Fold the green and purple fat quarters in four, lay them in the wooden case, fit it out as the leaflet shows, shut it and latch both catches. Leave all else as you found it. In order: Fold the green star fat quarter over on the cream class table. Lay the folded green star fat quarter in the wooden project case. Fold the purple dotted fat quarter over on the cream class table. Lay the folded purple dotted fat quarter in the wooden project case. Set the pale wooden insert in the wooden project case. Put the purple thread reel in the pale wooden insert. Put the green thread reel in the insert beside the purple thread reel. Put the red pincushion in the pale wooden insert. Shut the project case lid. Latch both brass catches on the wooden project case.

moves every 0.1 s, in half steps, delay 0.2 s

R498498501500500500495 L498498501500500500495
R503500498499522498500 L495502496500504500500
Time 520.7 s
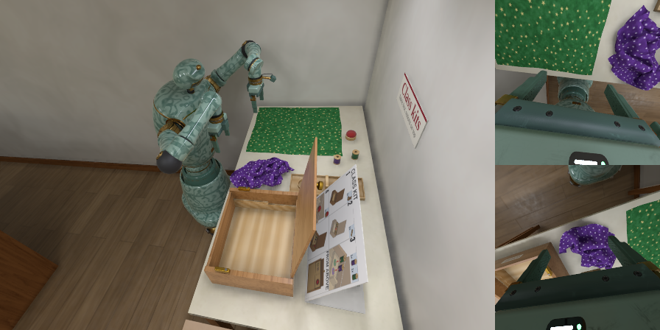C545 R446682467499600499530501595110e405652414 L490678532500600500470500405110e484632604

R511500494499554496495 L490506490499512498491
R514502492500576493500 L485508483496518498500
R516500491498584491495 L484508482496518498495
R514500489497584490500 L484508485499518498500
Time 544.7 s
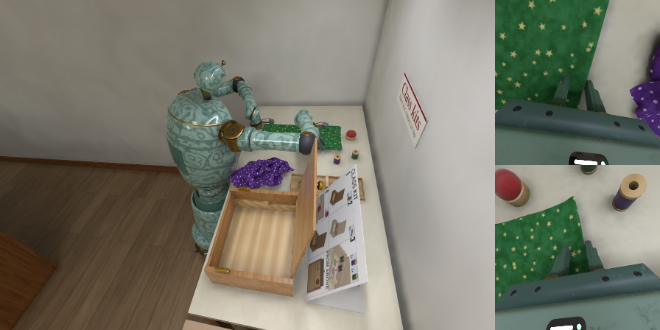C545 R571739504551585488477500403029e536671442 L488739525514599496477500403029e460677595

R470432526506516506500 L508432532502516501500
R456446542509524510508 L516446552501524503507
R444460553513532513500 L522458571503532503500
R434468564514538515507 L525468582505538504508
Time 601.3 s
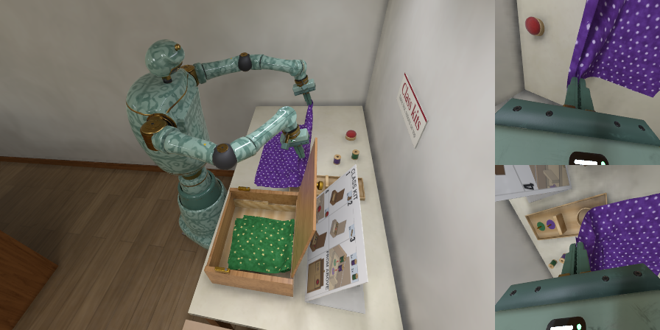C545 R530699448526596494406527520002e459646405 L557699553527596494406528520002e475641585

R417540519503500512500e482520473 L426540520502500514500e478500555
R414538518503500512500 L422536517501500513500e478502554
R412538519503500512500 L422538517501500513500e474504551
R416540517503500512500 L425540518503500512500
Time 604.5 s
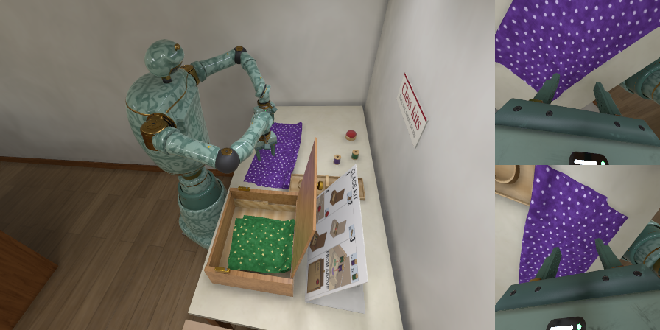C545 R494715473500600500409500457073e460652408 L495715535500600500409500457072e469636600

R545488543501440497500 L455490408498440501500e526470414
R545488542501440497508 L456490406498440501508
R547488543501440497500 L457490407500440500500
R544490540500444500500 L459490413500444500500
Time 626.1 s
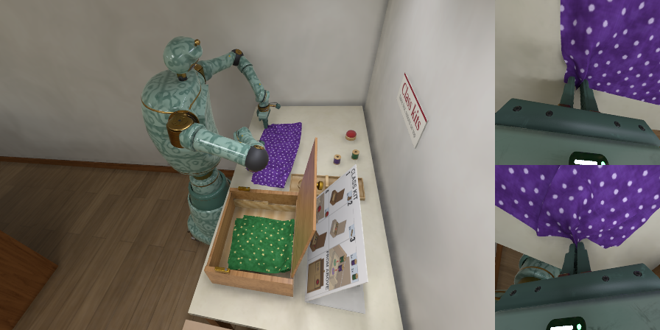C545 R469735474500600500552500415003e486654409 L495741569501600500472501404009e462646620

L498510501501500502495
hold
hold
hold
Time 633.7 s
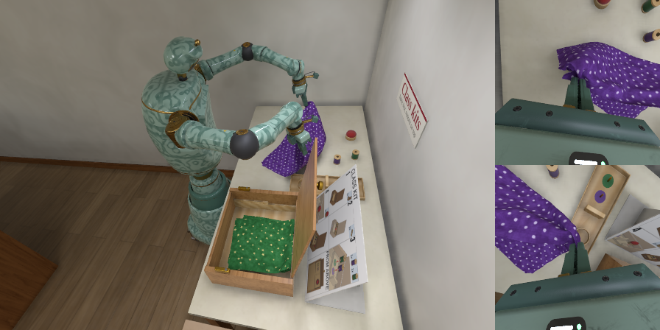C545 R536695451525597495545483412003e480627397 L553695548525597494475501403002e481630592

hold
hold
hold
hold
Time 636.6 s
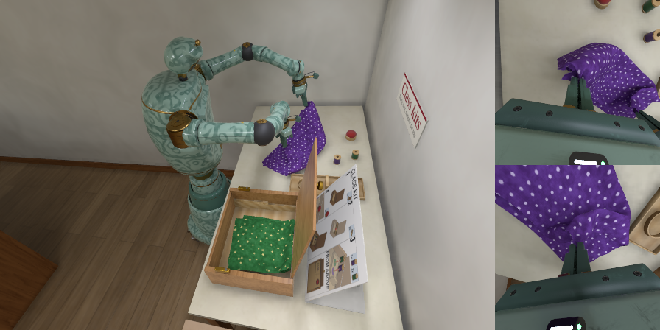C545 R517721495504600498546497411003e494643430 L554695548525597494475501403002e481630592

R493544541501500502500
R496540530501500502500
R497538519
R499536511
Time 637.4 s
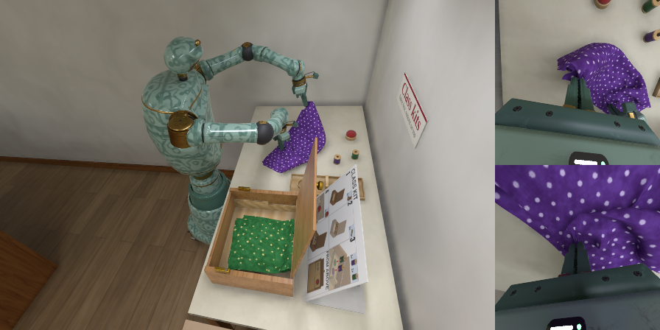C545 R514740511500600499546499411003e492658448 L554695548525597494475501403002e481630592

hold
hold
hold
hold
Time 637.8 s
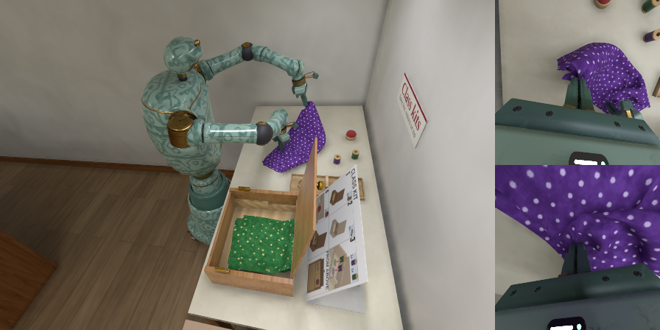C545 R514741511501600499546499411003e492658448 L553695548525597494475501403002e481630592

L500496500
L499482502
L495466505
L492458508
L492460508
L492460508
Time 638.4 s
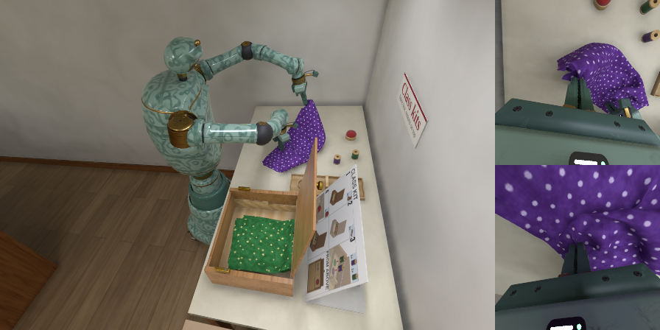C545 R514741511501600499546499411003e492658448 L553691549526596494475501403002e480627594

L494458508
L494458508
L494458508
L494456510500498500496
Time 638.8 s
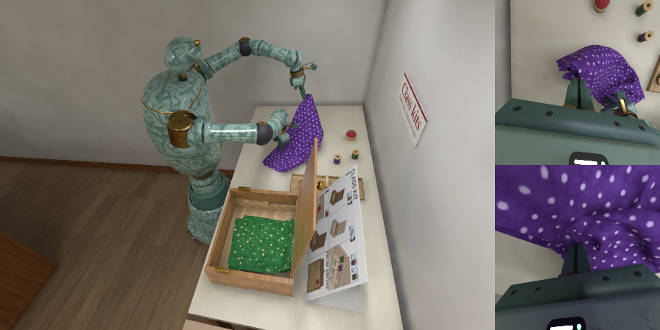C545 R514741511501600500546499411003e492658448 L551682550525597494475501403002e478623596

L494454510
L494454510
L494456510502500499509
L498470507
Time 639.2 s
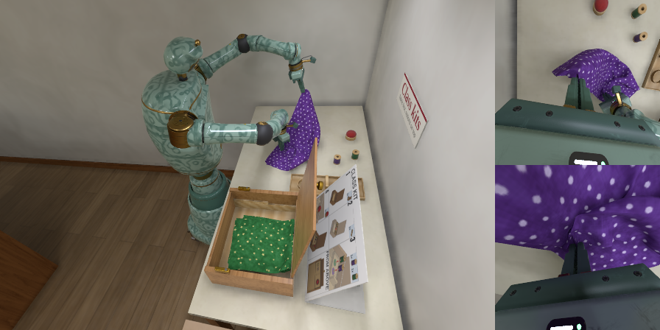C545 R514741511501600500546500411003e492658448 L549674552525597494476500403002e477619597

hold
hold
hold
hold
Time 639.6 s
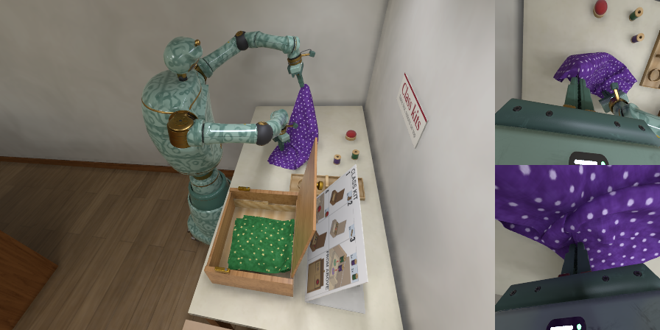C545 R514741511501600500546499411003e492658448 L549669553525597495476501403002e476617597

hold
hold
hold
hold
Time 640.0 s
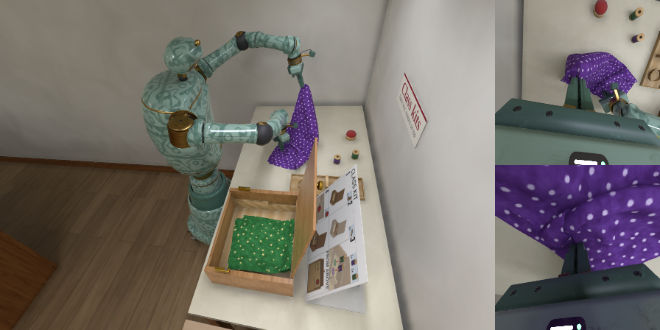C545 R514741511501600500546499411003e492658448 L549669553525597495476501403002e476617597

hold
hold
hold
R496476495 L496498499500500500490
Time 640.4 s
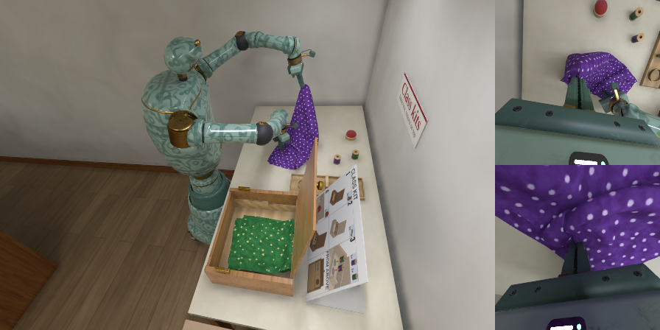C545 R514741511501600500546499411003e492658448 L549669553525597495476501403002e476617597

R493442491500500500500 L494494500e493490504
R491418482499500498500 L486488502e490482507
R486410471499500496500 L478482504e485486514
R483408461498500494500 L473476506e481484520
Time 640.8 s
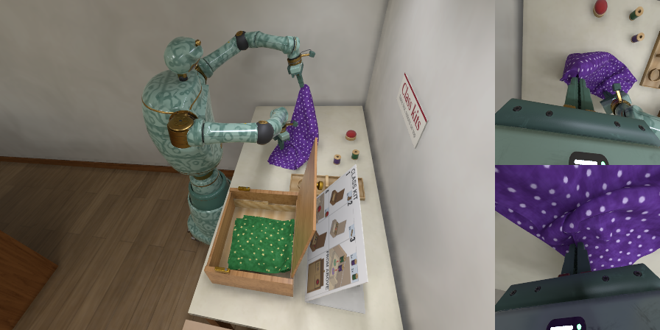C545 R514734510501600500547499412003e494651444 L548669553525597495476501403002e475615598

R479406456498500492500 L468474505e481484520
R477402455498500492500 L464470504
R472404452496500493500 L460472507
R471402450496500493500 L458468507500500500500
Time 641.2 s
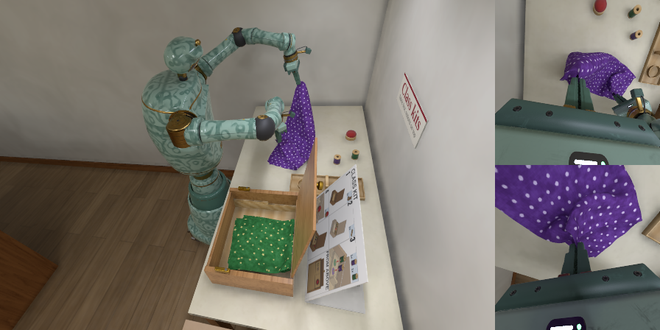C545 R510714502507600499546496412003e494637432 L542664554526597495476501403002e471612602

R468402453498500492500 L457466508
R466404453498500492500 L453466509500500500500
R465404456496500493500 L451466510
R463404456496500495500 L451466510499500498500
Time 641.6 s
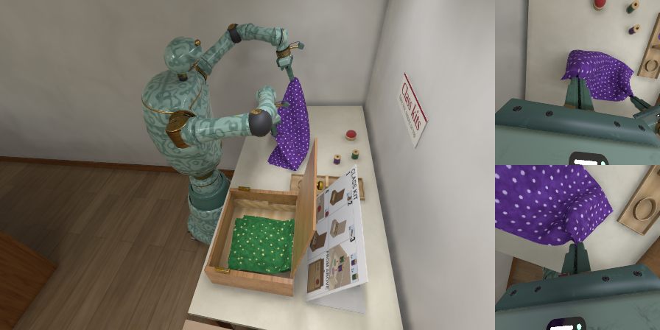C545 R504694492513599498546492412003e490623421 L534657555526596495476501403002e465608608

R461404457496500495500 L451466510
R461404457496500495500 L448464508
R461404457496500493500 L448464508500500500500
R459406457498500492500 L448464508
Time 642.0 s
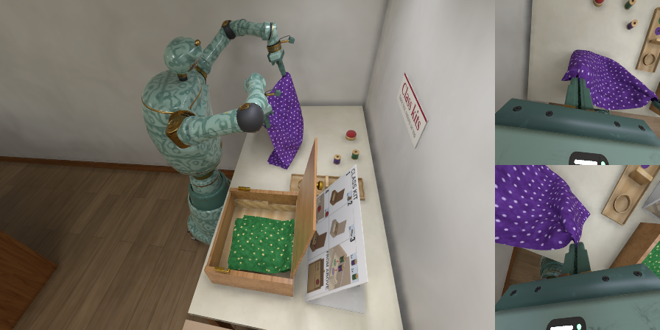C545 R498677484517598497546489412003e485614414 L525651557528596494476501403002e459605612

R456410461498500494500 L445464511499500498500
R451416466496500495500 L441464510
R446422471496500493500 L437464512499500498500
R439428476496500493500 L432464515
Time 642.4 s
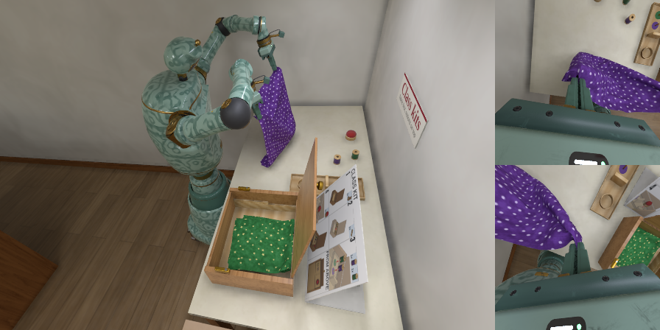C545 R488655475523597496545486412003e473600404 L512643559529595494476501403002e449602618

R434436481498500492500 L430464516499500498500
R434442485498500494500 L429464514
R435448489496500495500 L431466513500500500500
R440456492496500495500 L437468512500500500500e468508519
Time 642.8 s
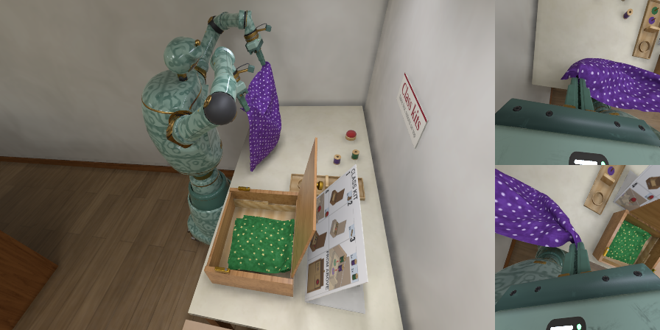C545 R476641470529596495544482412003e464593401 L498635562531595493476501403002e438600623

R445464497 L445472511499500498500e480514516
R452470501499500498500 L453474509e479510514
R457476504499500498500 L458476507500500500500e471498508
R462480504 L462478506e466488503
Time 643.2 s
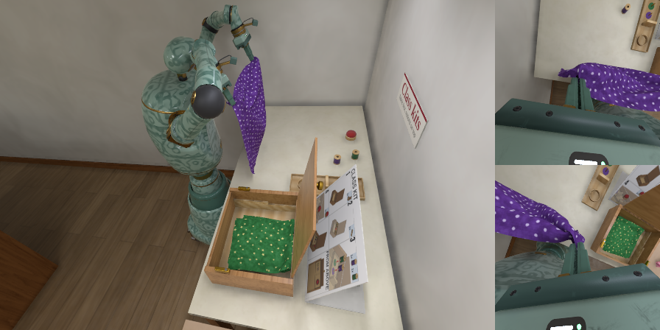C545 R464632469532594493543479412003e459587402 L485629565533594493476501403002e432602627

R464482506498500499500 L467480507500500500500e448476500
R478488504 L479488506e457476495
R492496500500500500500 L492494502
R500500500
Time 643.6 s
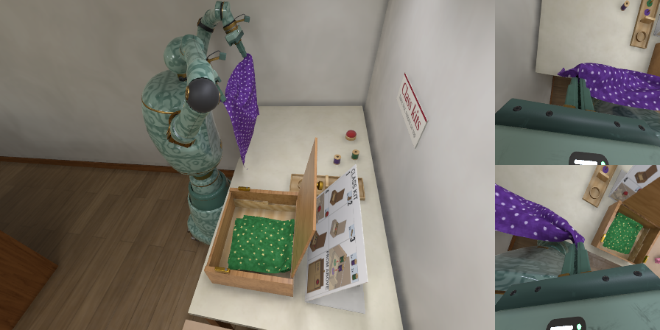C545 R457628470534594493543478412003e456584404 L479625566533594493475501403002e425600627

hold
hold
L496498501499500498500
R498498499
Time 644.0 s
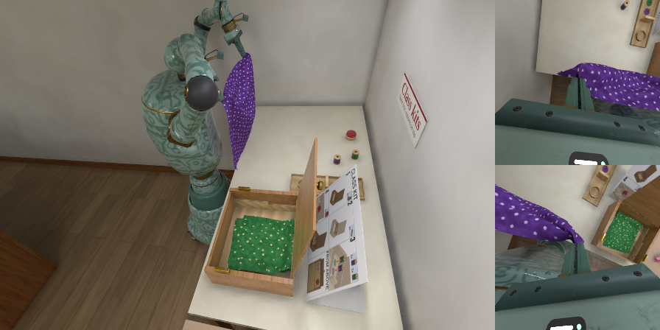C545 R457628470534594493543478412003e456583405 L478625566533594493475501403002e423598627

R498498499
hold
L500500500
hold
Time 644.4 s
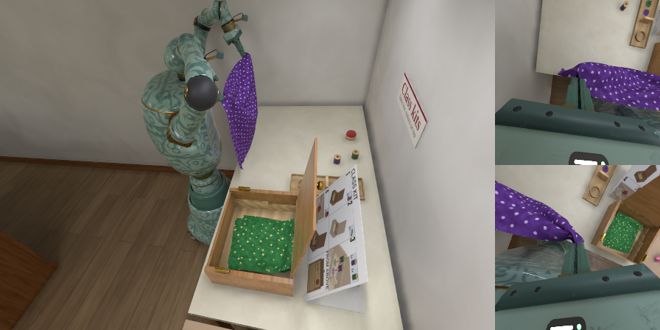C545 R456628470534594493543478412003e456583405 L478624566534594492475501403002e422599627

hold
hold
hold
hold
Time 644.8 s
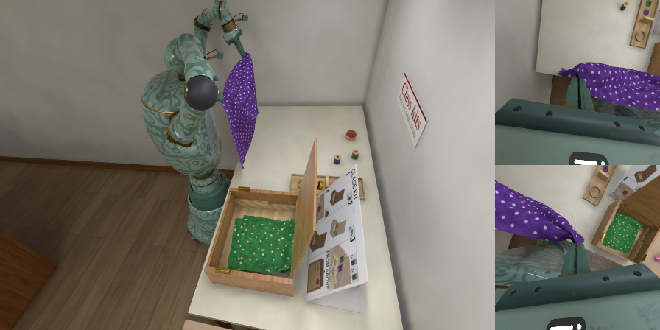C545 R456628470534594493543478412003e456583405 L478625566534594492475501403002e423599627

hold
hold
hold
hold
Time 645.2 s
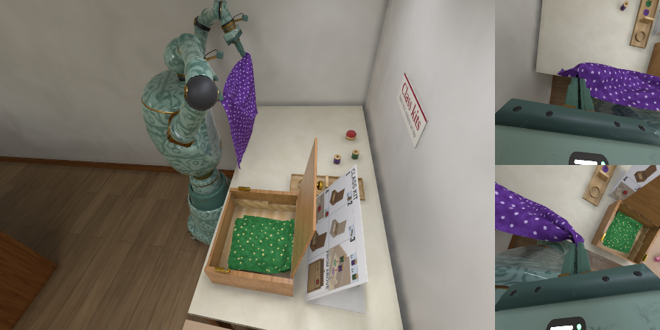C545 R456628470534594493543478412003e456583405 L478625566534594492475501403002e423599627

hold
hold
hold
hold
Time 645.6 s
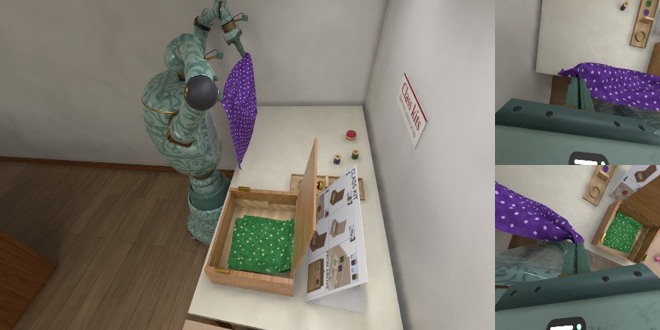C545 R456628470534594493543478412003e456583405 L478625566534594492475501403002e423599627

hold
hold
R501524498502500508500 L499526498510500499500e516504500
R503550497504500515500 L501554496518500499500e533510499
R510562493503500520500e532540483 L510568491518500499500e545516498
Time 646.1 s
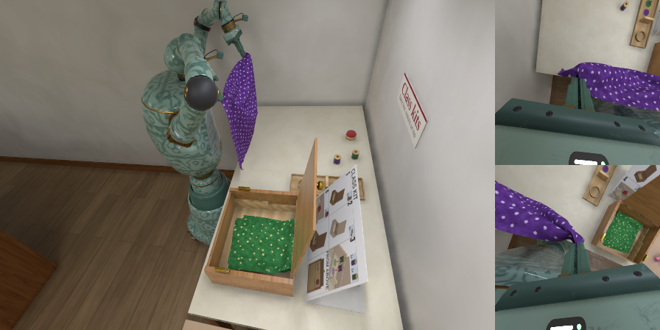C545 R456628470533594493543478412003e457584404 L478625567534594493476502403002e424599627

R518562491503500520500 L518566491514500498500e549520497
R526560491503500518500 L525562493512500497500e546518495
R535560492504500515500 L533562491508500498500
R547558489503500512500 L545560489504500499500
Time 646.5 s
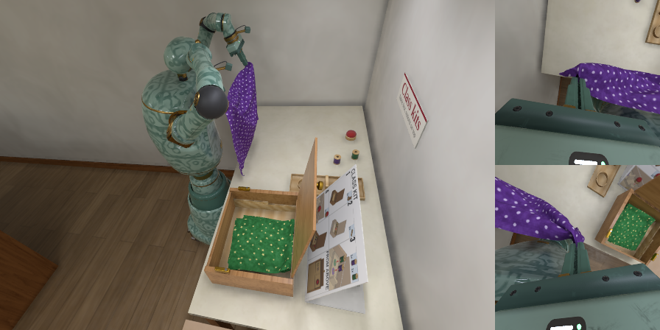C545 R458639469521598495545486412003e462591401 L480637565534594504476513404002e431602627

R556556486503502510500 L556558486
R567554485 L567556485
R573554486 L570554484499500496500
R575554485 L574554483
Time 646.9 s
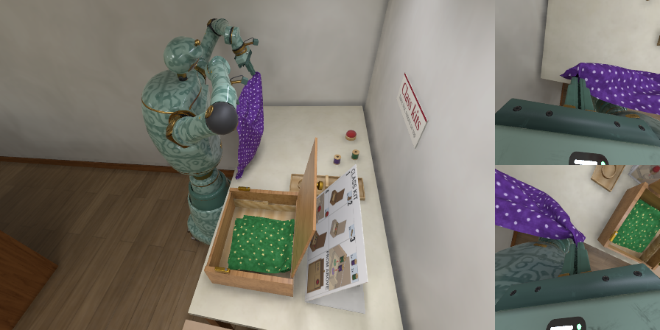C545 R469654466510599497546493411003e468604395 L490652562535593508476517404002e444606624

R576554483499500496500 L577554485499502496500
R576552483498500494500 L575554485499502496500
R577554485500500492500 L575554485
R575554485499500490500 L574554483499500496500
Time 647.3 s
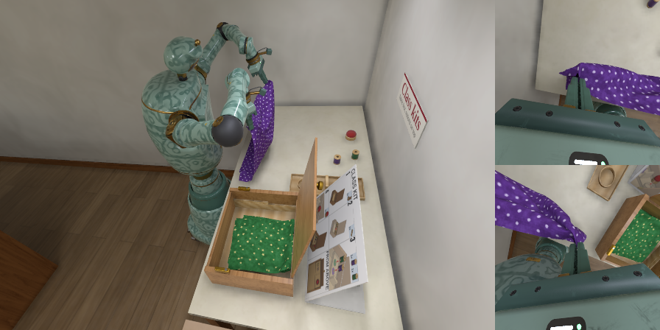C545 R485666463511599497546492412003e471612393 L506664559536593507476517404002e456612619

R572552484499500490500 L572554484499500496500
R570550484497500490500 L568552485
R568548485498500492500 L567550485499500496500
R565544488500500492500 L565546488
